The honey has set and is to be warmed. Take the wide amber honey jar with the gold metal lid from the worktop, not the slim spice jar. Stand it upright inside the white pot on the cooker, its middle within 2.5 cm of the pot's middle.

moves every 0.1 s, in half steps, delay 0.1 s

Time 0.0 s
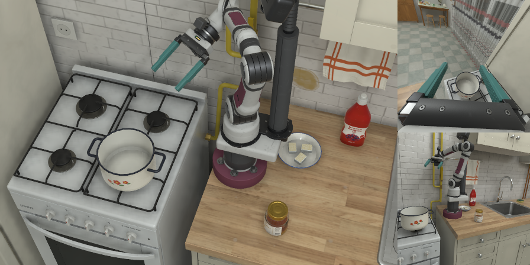C553 R463817530432540438430490570080

hold
R499504496500496500500
R500508487501490498500
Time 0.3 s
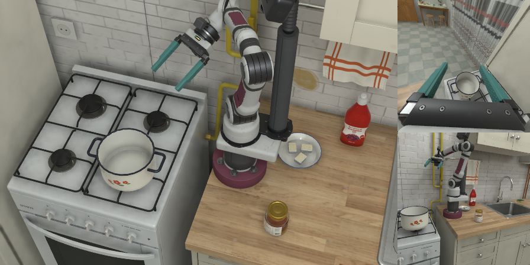C553 R463817529433540438429490570080

R499514477501480496500
R500522468503472497500
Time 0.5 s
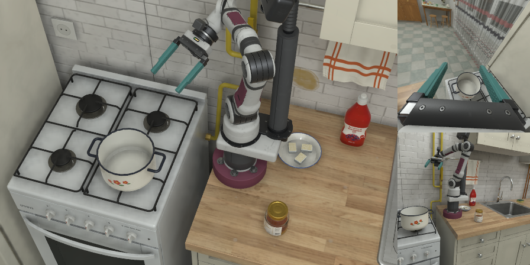C553 R463818528436541435426490567080

R502528461503466497500
R504530457504462495500
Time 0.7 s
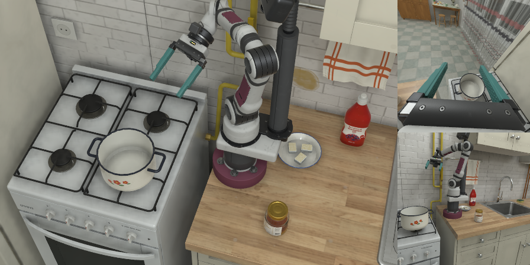C553 R463821524444542428419491558080

R504532455504462495500
R508532456506462496500
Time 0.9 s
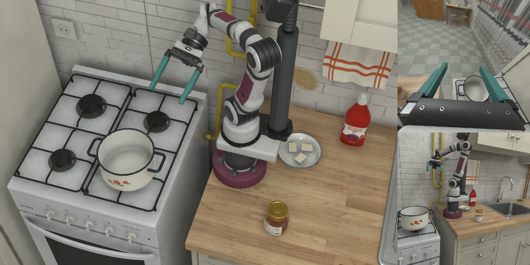C553 R463824519456544422411492545080

R510532457505460497500
R512530458505460497500
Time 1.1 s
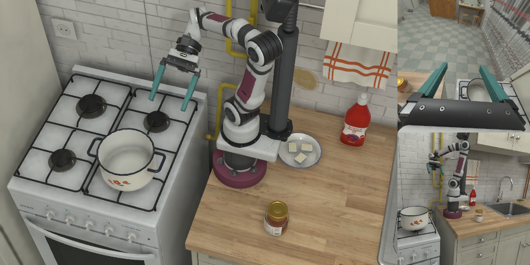C553 R464828515468546417406492532080

R514530456505460497500
R516532457507462498500
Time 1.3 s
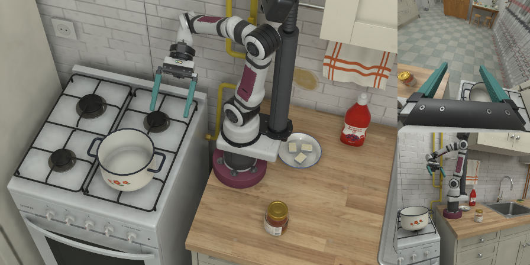C553 R466831510481548414402493518080

R518532458507462498500
R520532460507460498500
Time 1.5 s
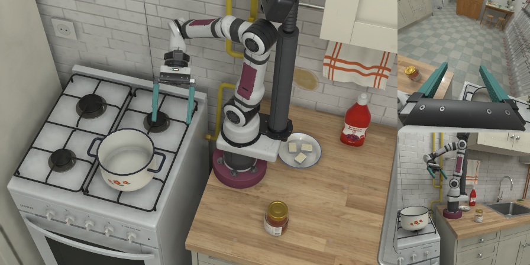C553 R467835505494550414400493503080

R521532461506460500500
R523532461506462500500
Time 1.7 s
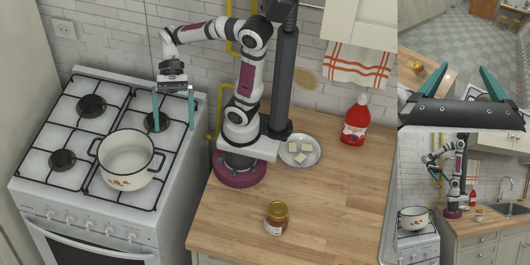C553 R470838501507552415401494488080

R525532462504462499500
R527532463506462500500
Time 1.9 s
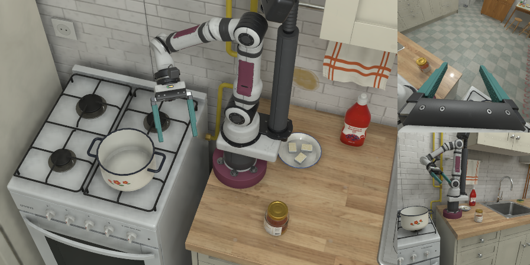C553 R472841497519554418403495475080

R528532465506462502500
R530532466506460502500
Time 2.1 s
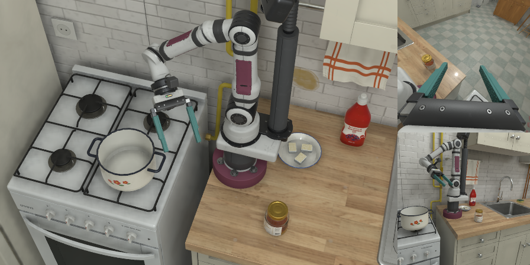C553 R475845493530556423408496461080

R534534467506460502500
R535534470506462502500
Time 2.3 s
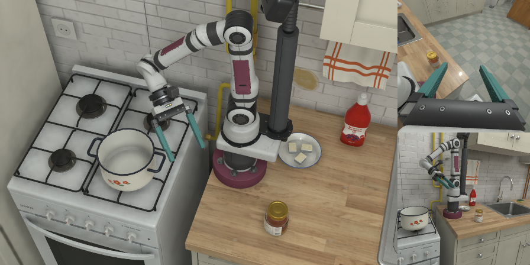C553 R479848489541557429415496447080

R535534470506462502500
R537534472505462504500
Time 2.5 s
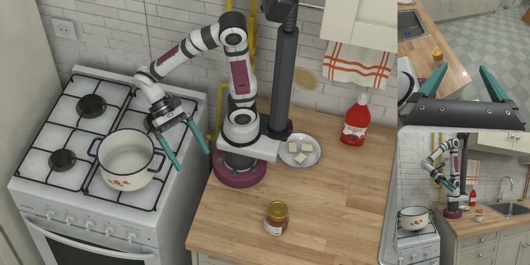C553 R482852486550559437423497436080

R539534473505460504500
R540534475505460504500
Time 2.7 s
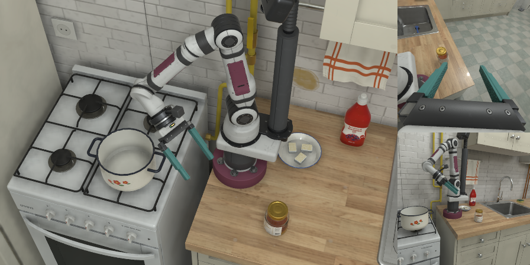C553 R486856483558561446433497426080

R542534476504462506500
R545536477503462505500
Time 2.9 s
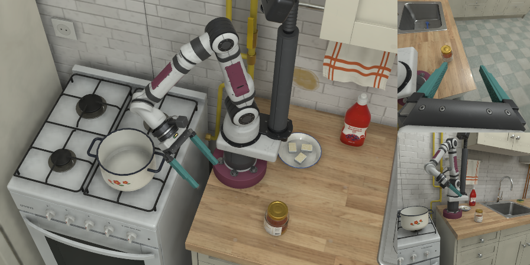C553 R491859480565563456445498416080

R547536480503462505500
R548538482503462505500
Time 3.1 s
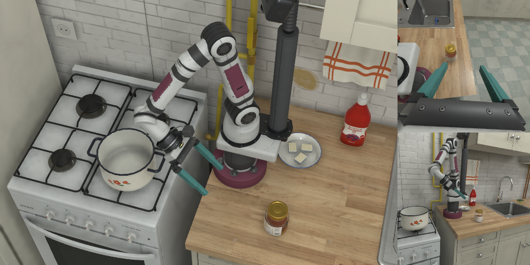C553 R496863478569564466458498409080

R549538485503462505500
R551540485503460505500
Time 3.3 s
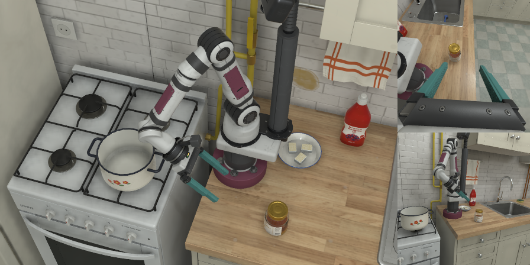C553 R501867476572566477471499404080

R554542489503460505500
R558546492500462506500
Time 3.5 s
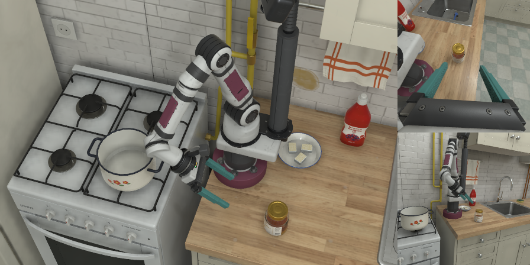C553 R507872475573567489486500401080

R558548496500464506500
R557546500501470504500
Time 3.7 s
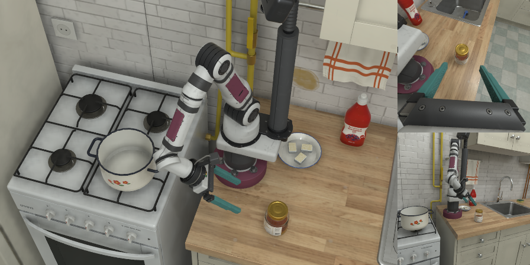C553 R513877474572569500500500400080

R550540502501478504500
R537532504499488502500
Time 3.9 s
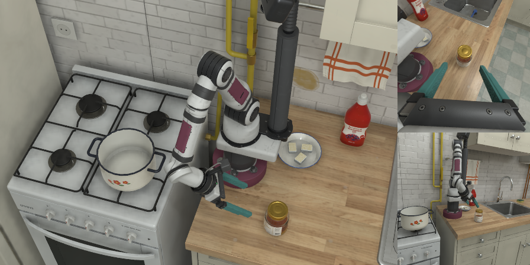C553 R519882474571570508511501401080

R520520502
hold
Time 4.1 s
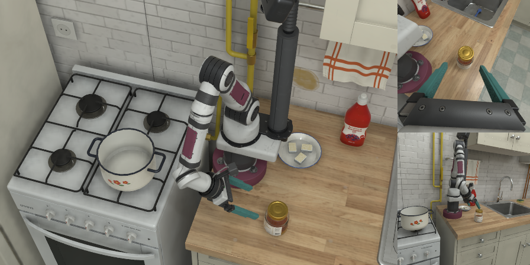C553 R522885474570570511514501401080

hold
hold
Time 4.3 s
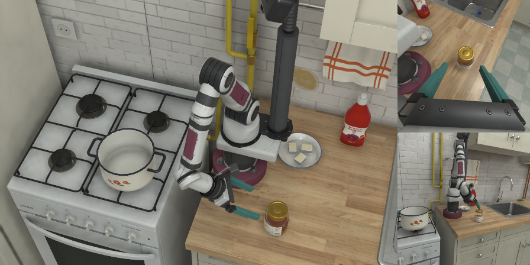C553 R523885474570570510514500401080

hold
R509510497
R521524494
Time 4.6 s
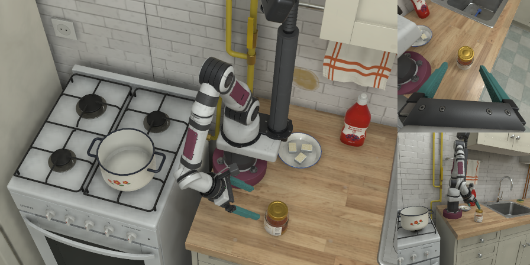C553 R523885474570570510514500401080

R535542497500498500500
R547552499
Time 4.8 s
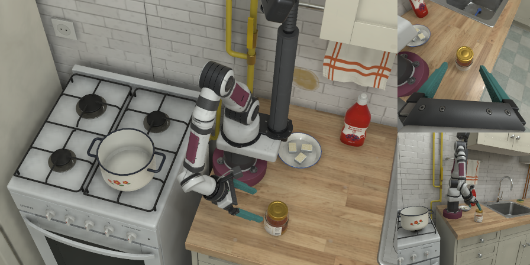C553 R526889474570570510514500401080

R554556503
R551554504
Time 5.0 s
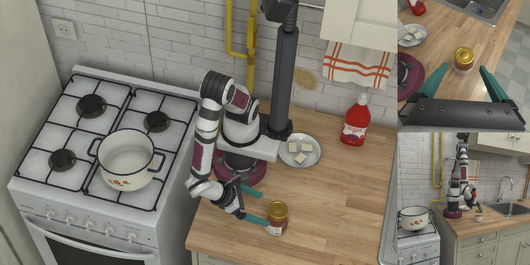C553 R531895474570570511515500401080

R542546506
R534536505499502502500
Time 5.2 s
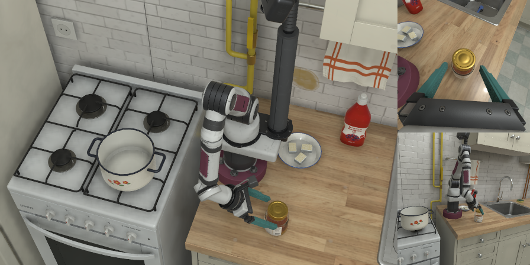C553 R536900474570570511515501401080

R526526504
R518518502
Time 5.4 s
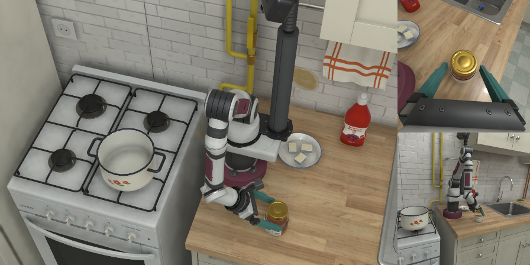C553 R540904475570571511514501401080

R510510501
hold
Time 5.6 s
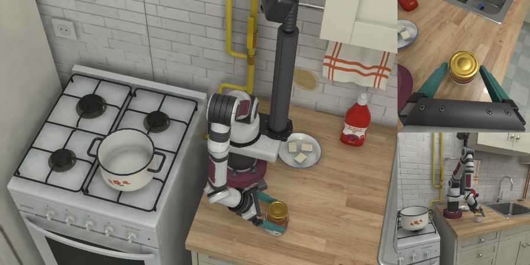C553 R541905475570571510514501401080

hold
R500500500
R500500500500500500460
R500500500500500500460
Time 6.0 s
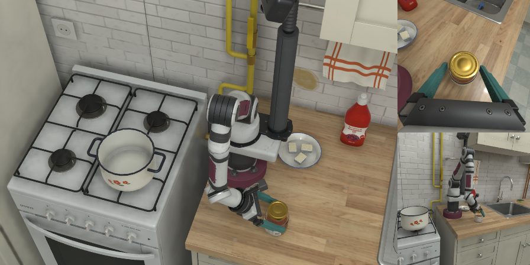C553 R542905475570571510514500401080

R500500500500500500460
R500500500500500500460
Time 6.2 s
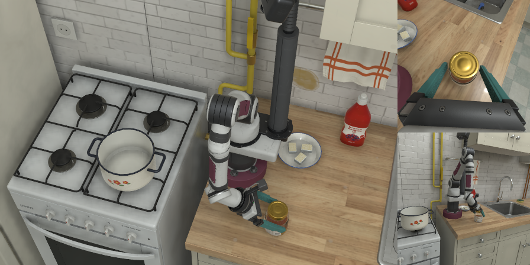C553 R542906475570571510514500401074

R500500500500500500490
R500500500500500500490
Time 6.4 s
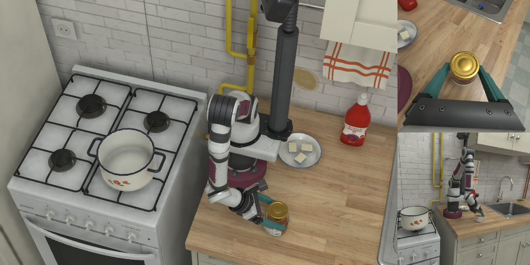C553 R542906475570571510514500401069

R500496500500500500490
R500480500
R500460500
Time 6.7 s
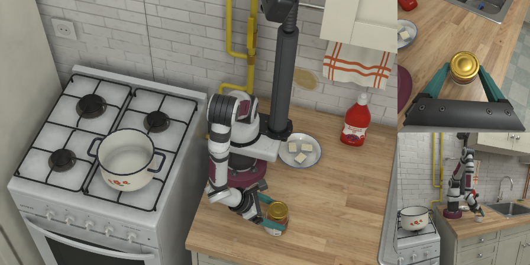C553 R542905475570571510514500401069

R498432499
R490406499
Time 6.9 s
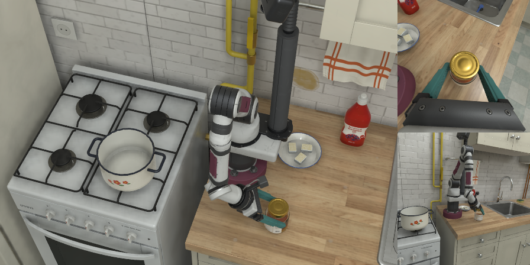C553 R541900475569571510514500401069

R475394498501504498500
R458396499501508498500
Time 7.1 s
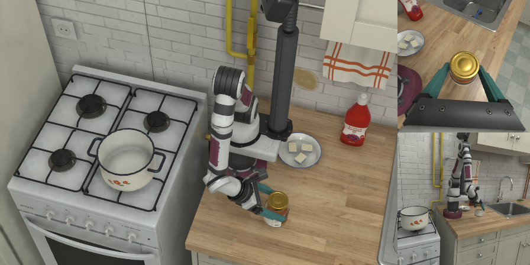C553 R540889475569571510514500401069

R437412498499516497500
R418426500499522497500
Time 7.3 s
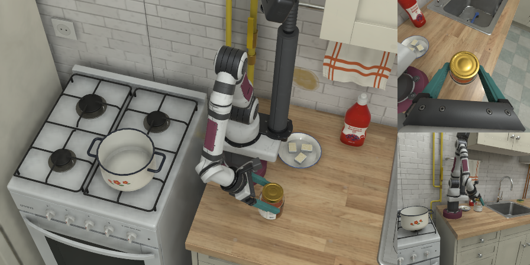C553 R535879475570571507510500400069

R405444502501530498500
R399458505502536501500
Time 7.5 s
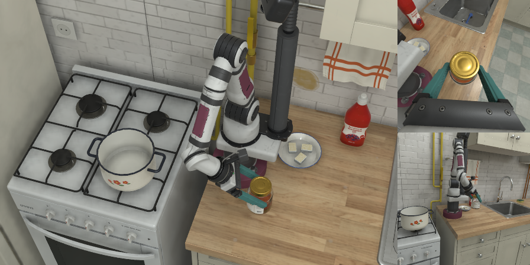C553 R525871475571571500500499400069

R401472507502538501500
R406480511500538500500
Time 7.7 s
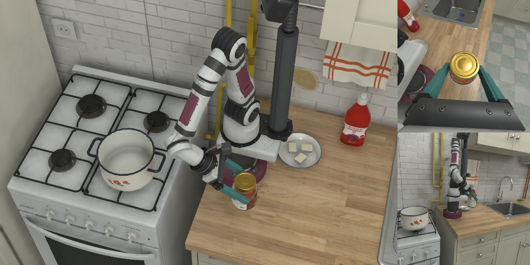C553 R515868476570571490486500401069

R411486513500540500500
R417490517502540501500
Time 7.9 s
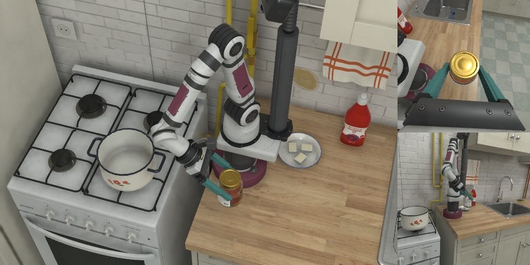C553 R505866477568571480473499404069

R420492518502540501500
R422494518500540500500
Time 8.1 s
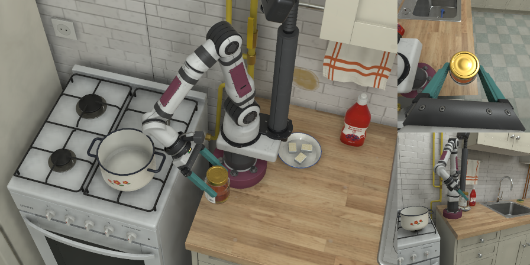C553 R497865479564571471459500409069

R425494522500540500500
R425494524500540500500
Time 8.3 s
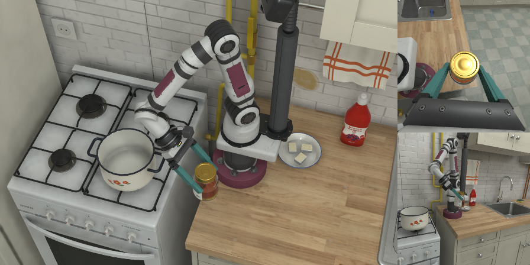C553 R489864481560570462446500416069

R429496525502540501500
R430498527502540501500
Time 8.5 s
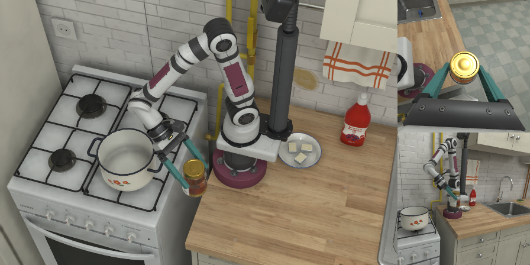C553 R481864483554570453435500424069

R429498531500542500500
R430496534500542500500
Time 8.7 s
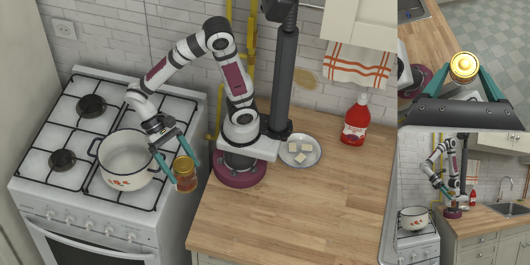C553 R474864486546571447424500435069

R432496534500540500500
R432498539500540500500
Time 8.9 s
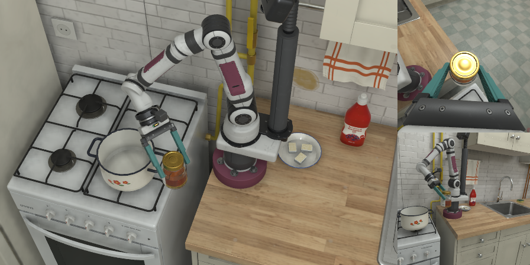C553 R467863489538571440415500447069

R432500541500540500500
R433500543502542501500
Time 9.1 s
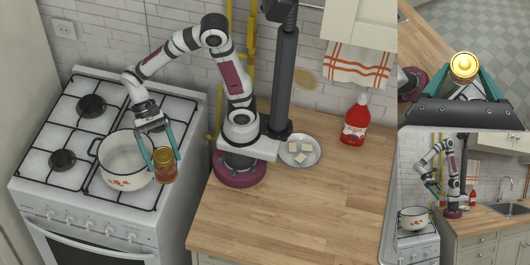C553 R460863494529570435409500459069

R434498546502542501500
R436498548500540500500
